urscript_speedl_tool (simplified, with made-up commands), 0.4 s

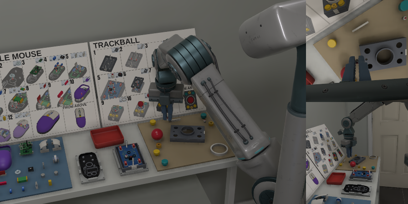R 32 965 1423, 4 100 6, 98 -3 -18, 7. Camera 1857, -1 54 84, 100 2 0

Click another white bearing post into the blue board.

speedl(in_tool([-0.194, -0.090, -0.019, -0.03, 0.16, 0.41]), a=5)
rq_move(255)
